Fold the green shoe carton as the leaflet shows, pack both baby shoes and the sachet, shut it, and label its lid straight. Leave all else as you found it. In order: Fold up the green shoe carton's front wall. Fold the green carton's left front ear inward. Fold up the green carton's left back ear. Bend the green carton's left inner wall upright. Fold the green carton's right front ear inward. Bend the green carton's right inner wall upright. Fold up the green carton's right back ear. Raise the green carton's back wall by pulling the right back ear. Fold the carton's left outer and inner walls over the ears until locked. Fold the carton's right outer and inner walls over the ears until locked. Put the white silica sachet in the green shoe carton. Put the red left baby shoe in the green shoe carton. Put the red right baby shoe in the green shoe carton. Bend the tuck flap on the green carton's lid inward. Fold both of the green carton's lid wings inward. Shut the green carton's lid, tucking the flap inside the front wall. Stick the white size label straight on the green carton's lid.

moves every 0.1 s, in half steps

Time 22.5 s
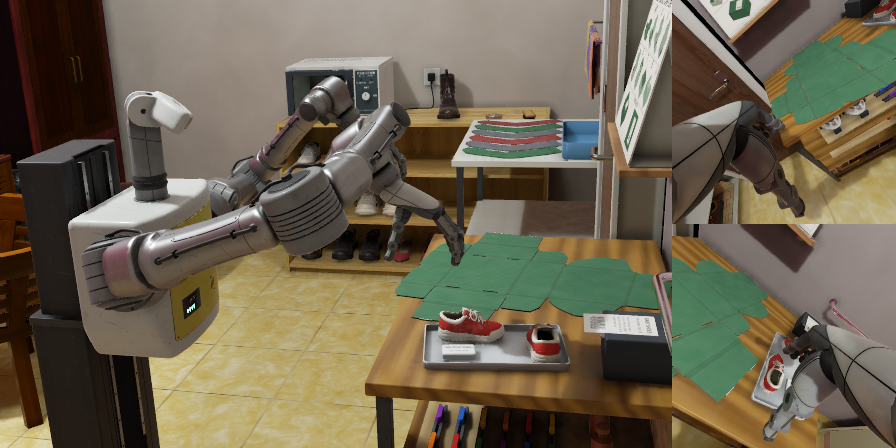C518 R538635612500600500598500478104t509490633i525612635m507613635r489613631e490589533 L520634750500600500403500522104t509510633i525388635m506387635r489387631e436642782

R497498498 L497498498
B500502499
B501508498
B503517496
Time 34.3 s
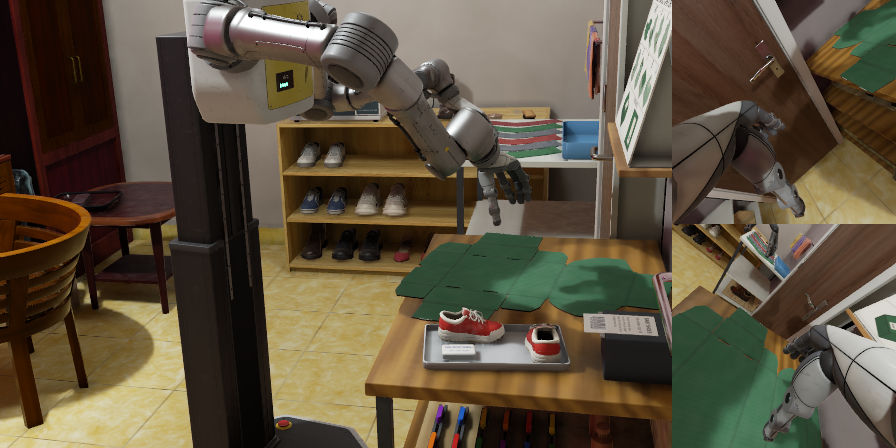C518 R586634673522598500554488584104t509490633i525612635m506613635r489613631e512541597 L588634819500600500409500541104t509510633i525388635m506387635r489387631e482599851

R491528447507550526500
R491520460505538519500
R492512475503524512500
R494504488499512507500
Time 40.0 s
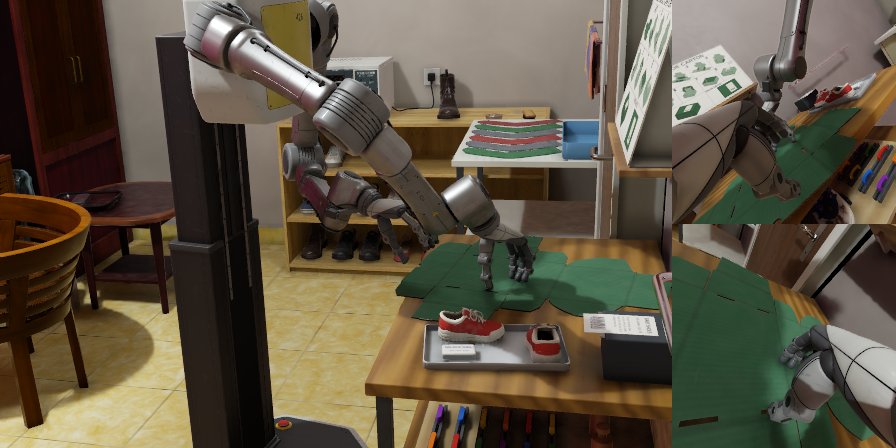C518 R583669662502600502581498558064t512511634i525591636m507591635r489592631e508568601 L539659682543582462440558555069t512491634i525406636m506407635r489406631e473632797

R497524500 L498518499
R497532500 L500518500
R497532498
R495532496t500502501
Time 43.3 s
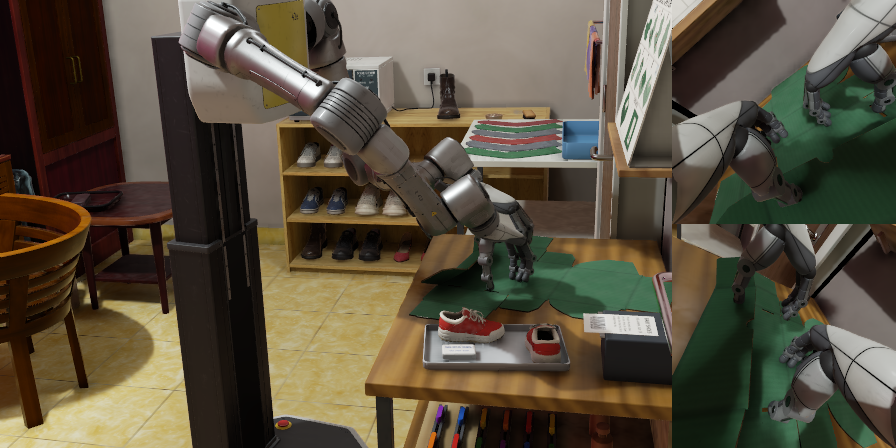C518 R583669662502600500581498558062t512513634i525591636m507592636r489592631e509569602 L589662693511599495408512538075t511497633i525406636m506407635r489406631e517630779

L510468503t502487501
Rt499497501 L504428508495504491500t502487501
Rm500500501 L491408518493512489500t502487501e510492536
L474426533493522489500t501492500
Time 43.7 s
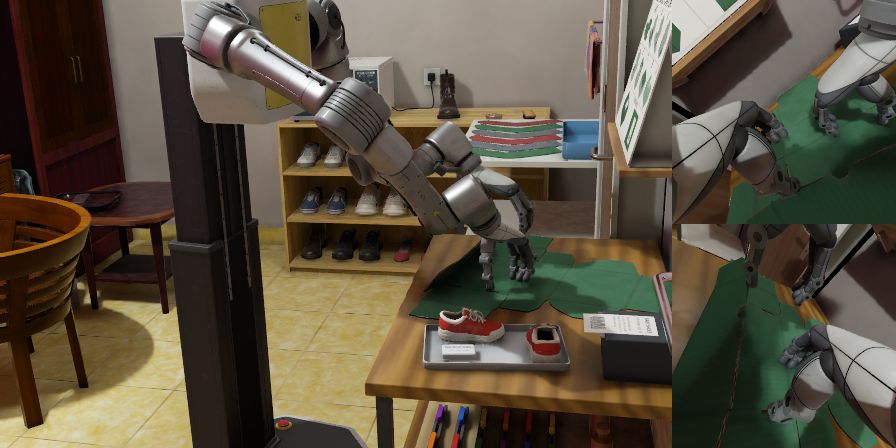C518 R584669663501600500581499558062t512511634i525588636m507590636r489592631e509568602 L589650695513599493410515541063t513486634i525406636m506407635r489406631e518630782

Ri500503499 L462462544490530490500t500502500
Rm500501500 L459490549489536488500t499507500
R492534497i500503499 L457500550489536488500t499508500
Ri500501500 L457502550490536490500
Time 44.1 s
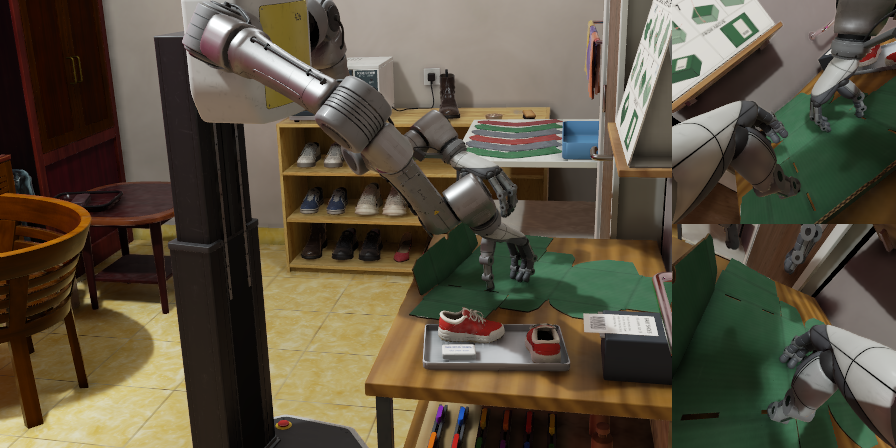C518 R584669663501600500581499558063t512511634i525591635m506590635r489592631e509568602 L581645704519597483423525559067t512489634i525406636m506407635r489406631e514627802

L457502550490536490500
Rt500499500i500499500m501502501 L457500548489536491500
L457500548489538491500
Ri500499500 L459502549489538491500
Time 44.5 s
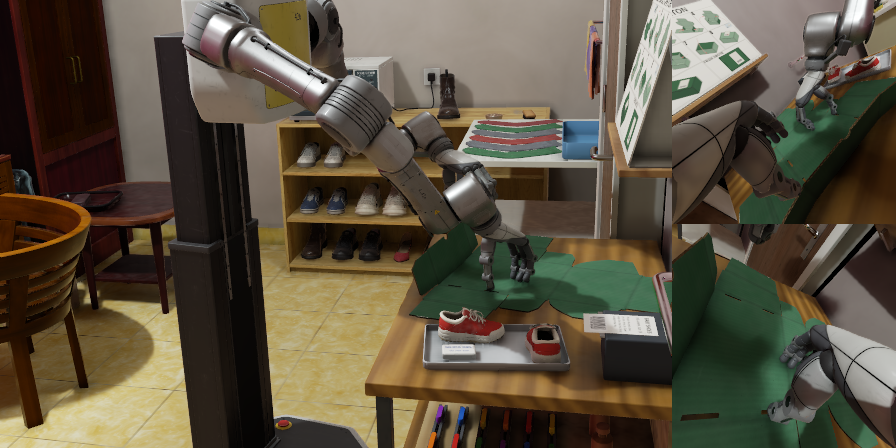C518 R584670663501600500581499558064t512511634i525591635m506590635r489592631e509568602 L572644714520594471443535575068t512491634i525406636m506407635r489406631e510618825

Rt500500501i500499501m501502502 L460502550490536490500
L466500539491528493500
Ri500499501 L482502519
Rm501503501
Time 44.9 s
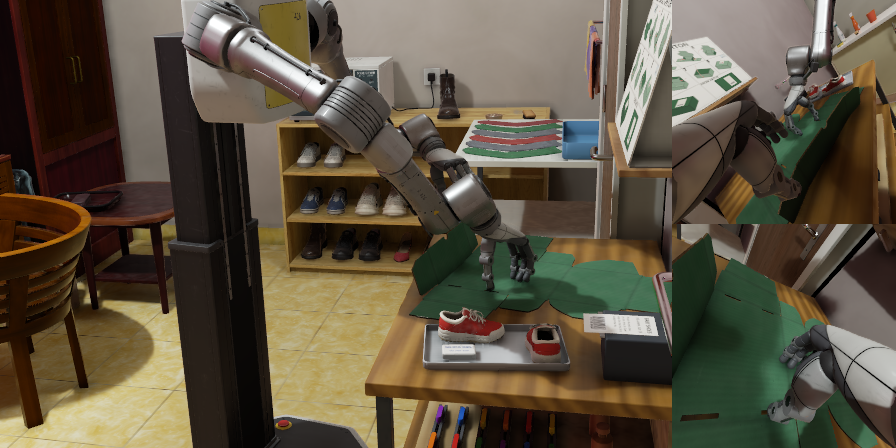C518 R584669663501600500581499558063t512511634i525591636m507590635r489592631e509568602 L566644722519590462460543581069t512491634i525406636m506407635r489406631e510606840

Ri500499500
L500500497
Rm500504501
hold
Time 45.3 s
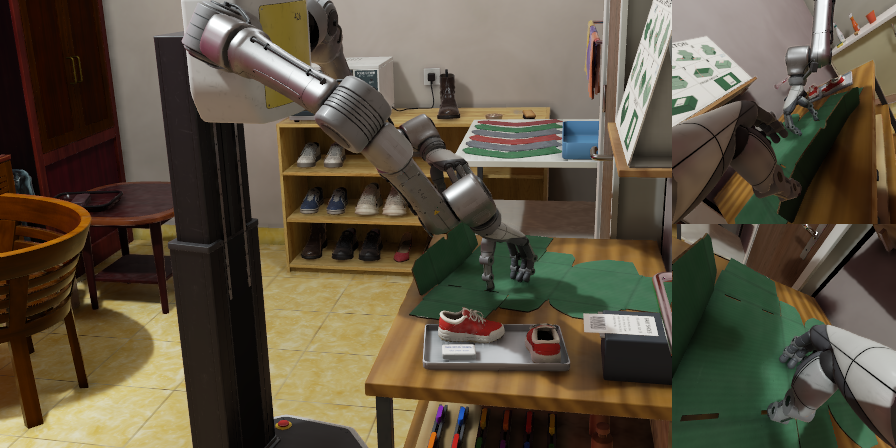C518 R584669663501600500582499558063t512511634i525591636m507590635r489592631e509568602 L566644722518591462460542581069t512491634i525406636m506407635r489406631e510606840

L499500494
L501502493
Rt500501500i500498500
Rm501505501 L500500497
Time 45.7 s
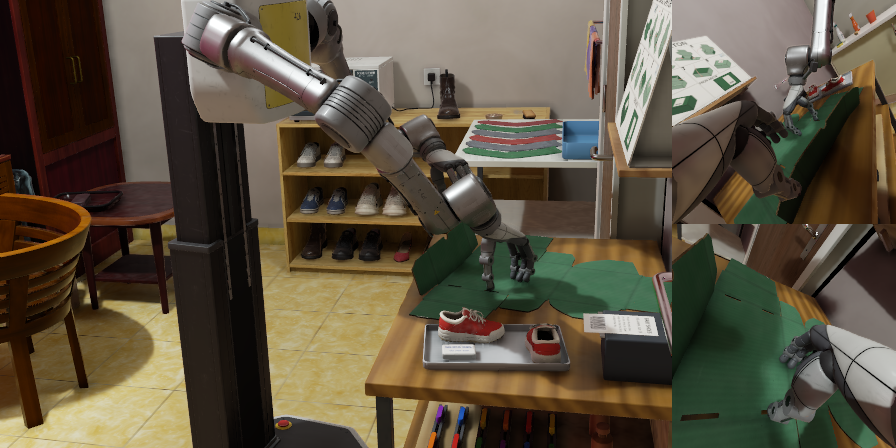C518 R584669663501600500581499558063t512511634i525591636m506590635r489592631e509568602 L566645721518591462460542581069t512491634i525406636m506407635r489406631e510607839

hold
L501502498500502500500
L511526499500504500500
L522558497501506498500
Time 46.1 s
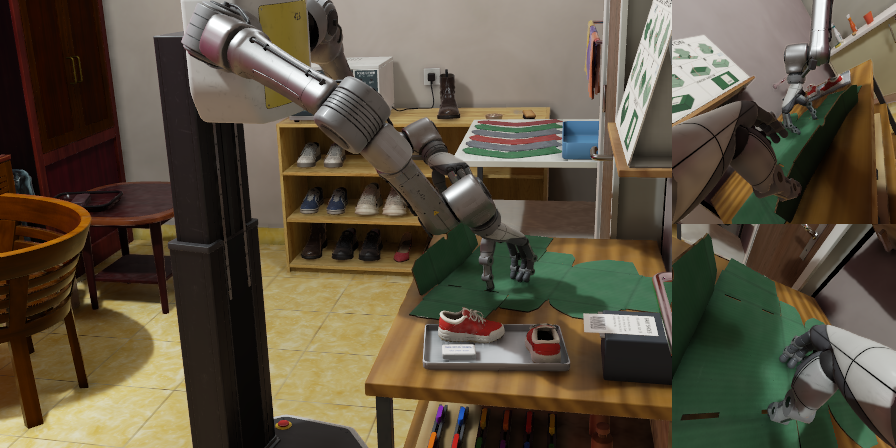C518 R584669663501600500581499558064t512511634i525592635m507590635r489592631e509568602 L566647721518591462461542582069t512491634i525406636m506407635r489406631e511606839

L531576497500508500500
Rm500505502 L532576498500508500500
Ri499497500 L547552499
L565520496
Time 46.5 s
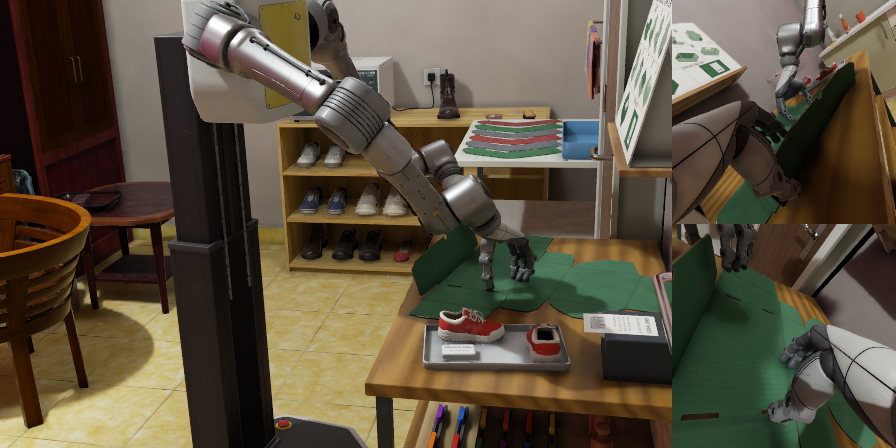C518 R584669663501600500581499558064t512511634i525591635m506590635r489592631e509568602 L576661721516590461466543584069t512491634i525406636m506407635r489406631e518607836

Rt500501501 L572496481502494501500
Ri500497500m500506502 L571488462506486502500
L559492442513480506500t500500499
L547500428521478509500
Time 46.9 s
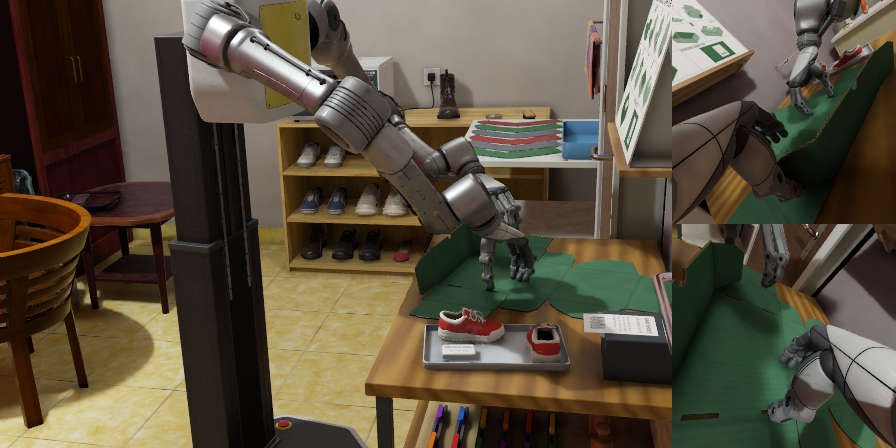C518 R584669663501600500581499558063t512511634i525590635m506590635r489592631e509568602 L589660713517593468456536582070t511493634i525406636m506407635r489406631e527609827

L526508419526478513500e537542402
Rm501507501 L506514418526478516500
Rt500502501 L483516425525478517500
L464520436525478517500t500497501
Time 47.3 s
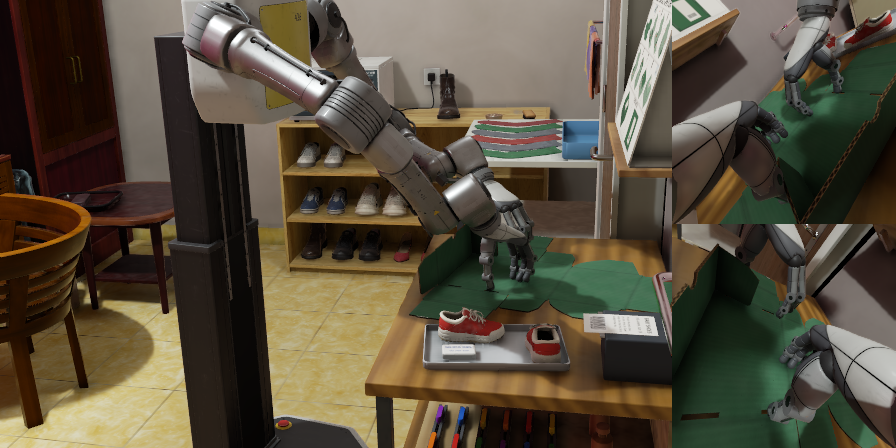C518 R584669663501600500581499558063t512511634i525590635m507590635r489592631e509568602 L589664698509599487440515578070t511493633i525406636m506407635r489406631e534618806

L444522455520476513500
Ri500498500 L432524474515476510500t500497501
Rt500501500 L446518490509482507500
Ri500498500 L478510498503494502500
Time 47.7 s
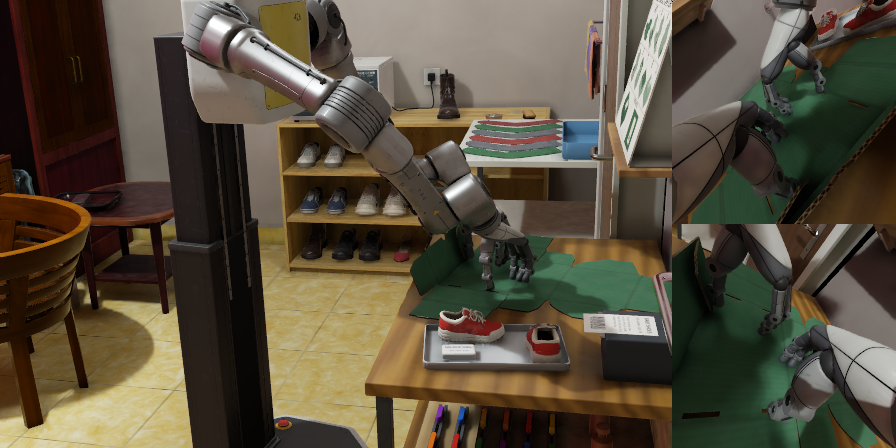C518 R584669663501600500581499558063t512512634i525591635m507591635r489592631e509568602 L579667694503600497429504570067t512490634i525406636m506407635r489406631e527625794

Ri500498500 L527504501498508499500t500501500
Rm500506502 L568504508497520498500t500502499
L577500528491526493500
Rt500499501 L563496553486528489500
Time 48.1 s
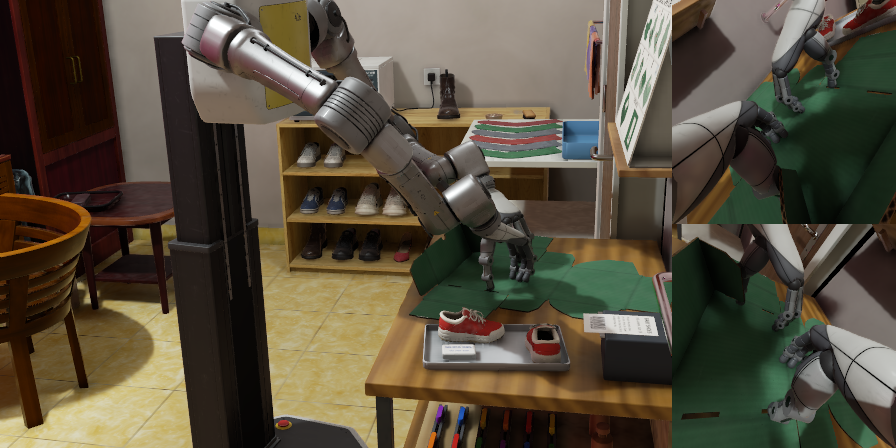C518 R584669663501600500581499558063t512511634i525590635m507591635r489592631e509568602 L590668697506600493440509579068t512491634i525406636m506406635r489406631e534620798

Rm500506502 L546488567483528489500t500501500
L537480566483530492500e542430592
L539476551487532494500
Ri500499500 L548476533492534497500
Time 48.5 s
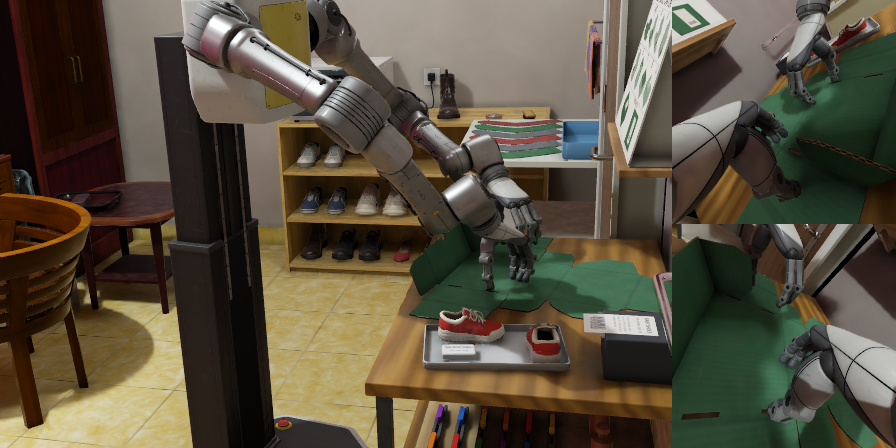C518 R584669663501600500581499558062t512511634i525590635m507591635r489592631e509568602 L598663709509598481460521589069t512492634i525406636m506406635r489406631e543606815

L561480507496534499500
Ri499500500 L571484488497534500500
L576488479499530502500
L573490482500526500500e595394432
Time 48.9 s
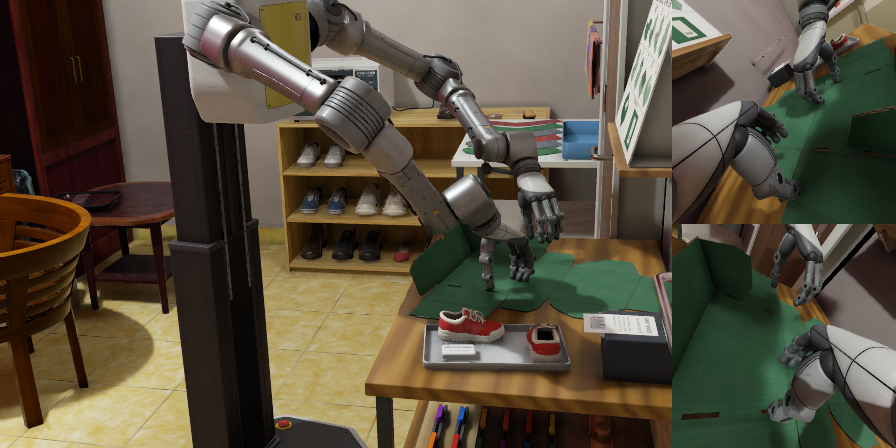C518 R584669663501600500581499558062t512511634i524590635m506590635r489592631e509568602 L613661707505597478481523596069t512492634i525406636m506406635r489406631e566582812

Ri500501500 L567492480501522498500e554456433
L556512475502522501500e515526427
L545534472500522503500e499554418
Ri501501500 L526532480499514502500
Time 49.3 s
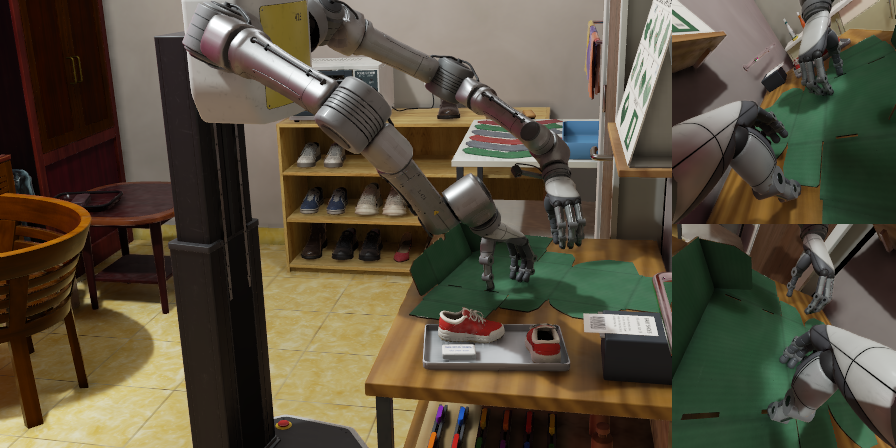C518 R584669663501600500581499558063t512511634i524590635m506591635r489592631e509568602 L624665702501597477496523597069t512492634i525406636m506406635r489406631e572582797

hold
hold
L500500500501500498500
Rt500499500m500507501
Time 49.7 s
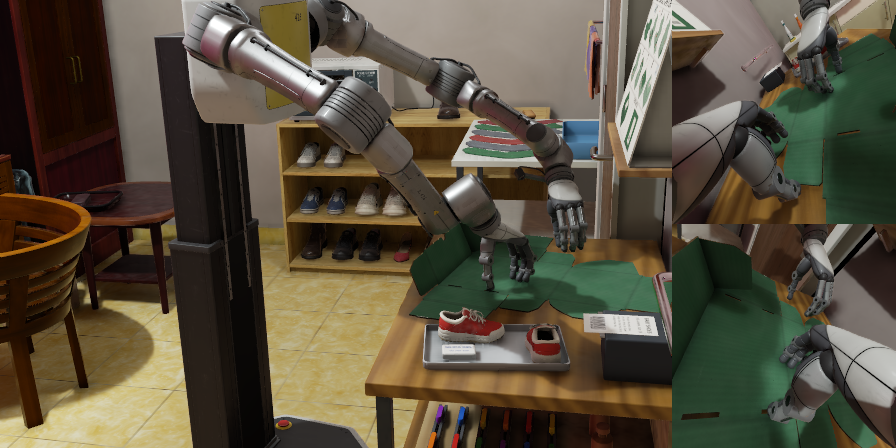C518 R584669663501600500581499558063t512511634i525591635m507591635r489592631e509568602 L624665702501597477497523597069t512492634i525406636m506406635r489406631e572584794

L498512493
Rm500507502 L493524489
L491520485
L492508484
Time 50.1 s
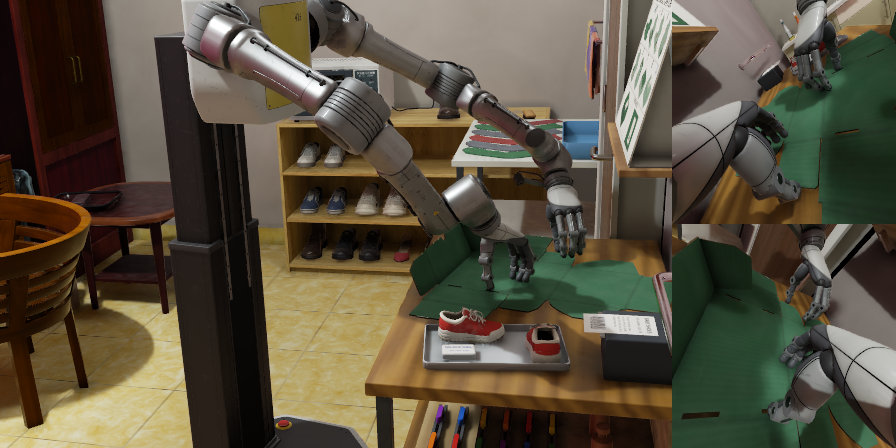C518 R584670663502600500581499558063t512511634i525591635m507591635r489592631e509568602 L623668700501597478497522597070t511493634i525406636m506406635r489406631e571586792

L489504481
Ri499500501 L488502483
L493500487
L495496491499498502500t501495501
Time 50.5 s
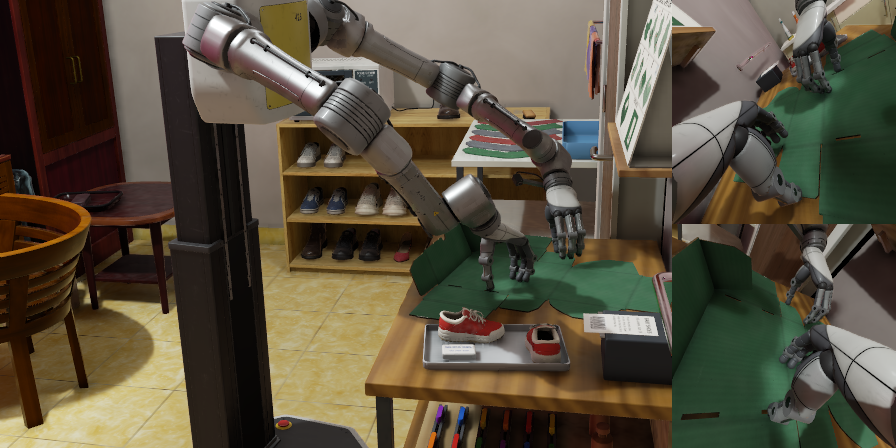C518 R584669663502600500581498558063t512511634i525590636m506590635r489592631e508569602 L622668698502598478497522598074t511497633i525406636m506406635r489406631e572585791

Rt500500501 L495492493t501493501
Ri500501500 L497488495t501491501
L495478493t502489501
Ri500501499m500508501 L493466489t502488501
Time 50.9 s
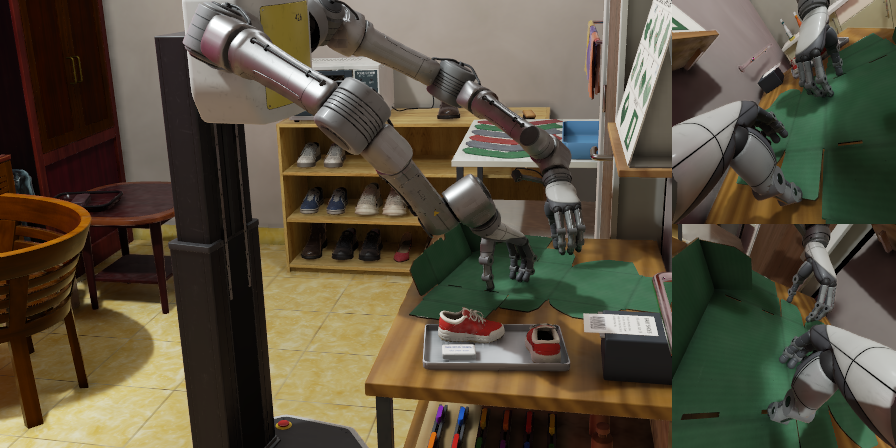C518 R584669663502600500581499558063t512511634i525590636m506590635r489592631e509568602 L622664698502598478497522598074t511497634i525406636m506406635r489406631e572584793

L491460483t502487500
L489462476t502487500e513472500
Rt500500501 L485466470t502485500
L482468465t503484500
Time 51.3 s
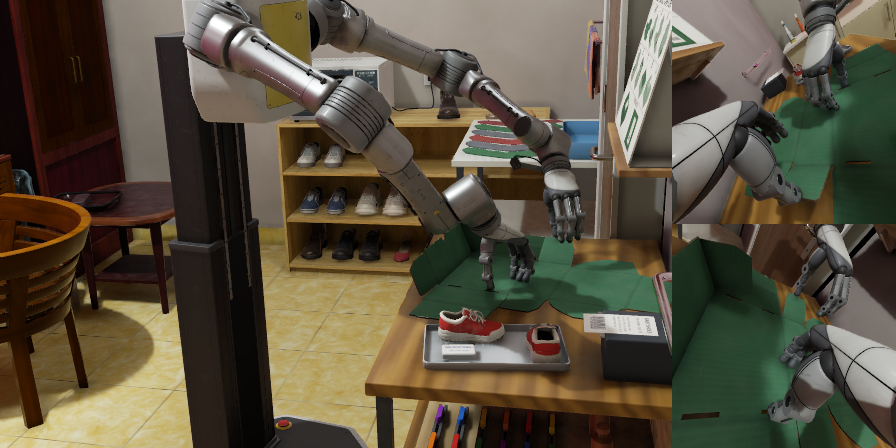C518 R584669663501600500581499558063t512511634i525591635m506591635r489592631e509568602 L620656695502598479497521598075t511498634i525406636m506406635r489406631e575577794

L482476462499496502500t503483500
L483484466497494500500t503482500
Rm501508502 L498496499490496503500t503481500
L519510541483500502500t503480500
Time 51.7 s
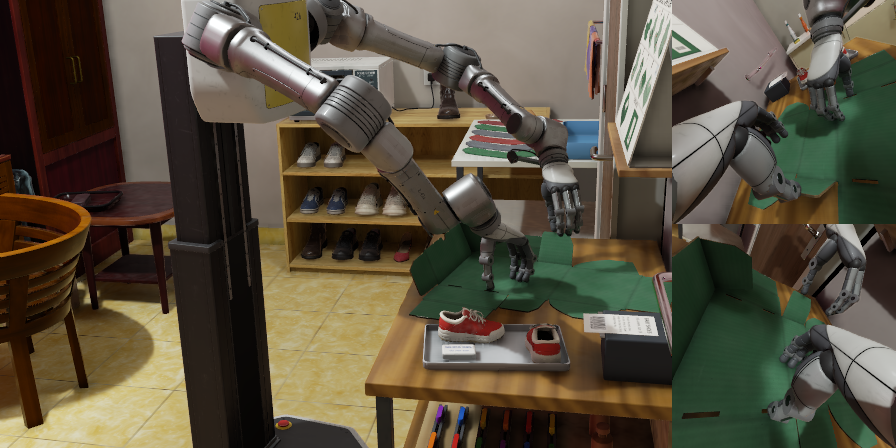C518 R584669663501600500581499558063t512512634i525591635m506591635r489592631e509568602 L619653693502597477494523597063t513486634i525406636m506406635r489406631e576574795

L530526562477504500500t503484499
Rt500499500 L531534563477504500500t499506500
L519552543480502499500t498512500
Rt500499500m500507502 L508566519483502499500t498512501
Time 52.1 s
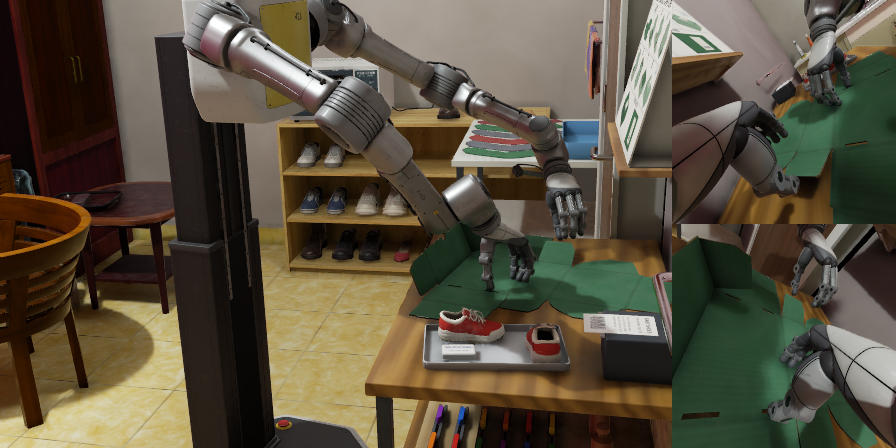C518 R584669663501600500581499558063t512511634i525591635m507591635r489592631e509568602 L624661703501592462497538592065t512487634i525406636m506406635r489406631e568587799

L499552502
L500522497
Lt500501500
hold
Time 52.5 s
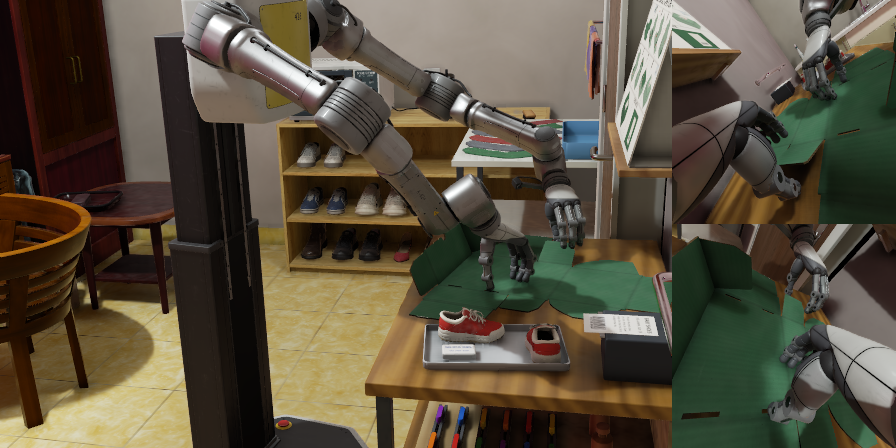C518 R584670663501600500581499558063t512511634i525591635m507591635r489592631e509568602 L624666703501591460497540591068t512491634i525406636m506406635r489406631e565593796

L500500497
L494502485e505498494
L487500472e506496492
L483482463503500500500e514484498
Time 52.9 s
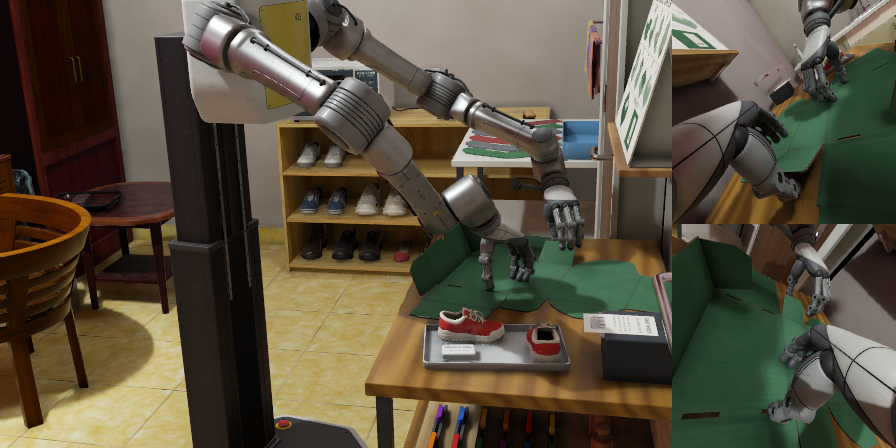C518 R584670663502600500581499558063t512511634i525591635m507591635r489592631e509568602 L622666700502592460497540592069t512492634i525406636m506406635r489406631e566593795

L484462462507498501500
Rt500500501 L484454456514498501500
L477462449519496502500
L476474440522492502500
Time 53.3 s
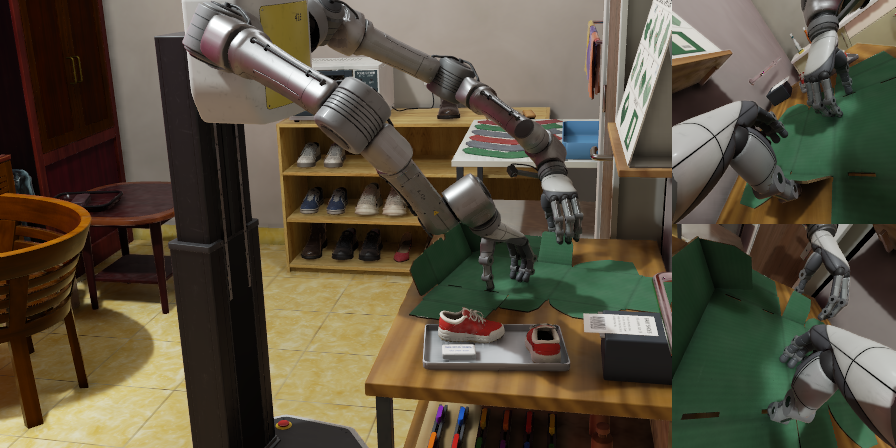C518 R584669663501600500581499558063t512511634i525591635m507591635r489592631e509568602 L619657691502595470494530595070t511493634i525406636m506406635r489406631e573582795

Rm500507503 L476484437523488500500
L473498435522486502500t500498500
L471510436519486502500
L475526442513486503500
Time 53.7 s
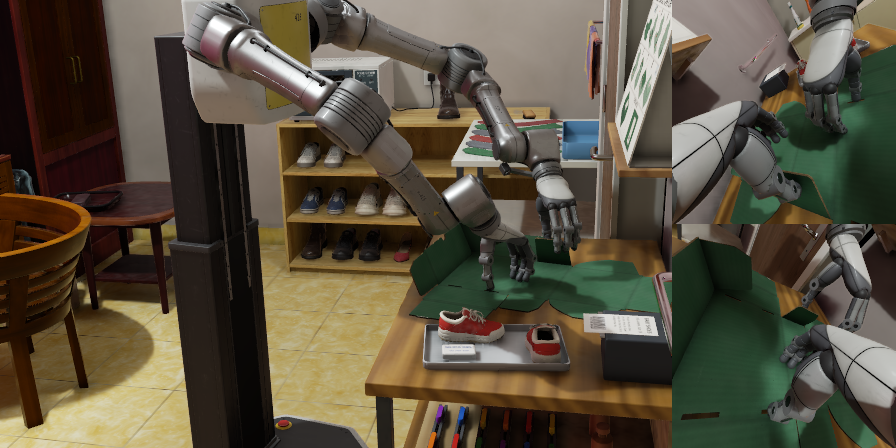C518 R584669663502600500581499558063t512511634i525591635m506590636r489592631e509568602 L614657680503599484486516598071t511493634i525406636m506406635r489406631e579574785

Rm500508502 L479536450506486502500t501497500
L483548461500490500500
L487554472500494500500t501497500
L492540484
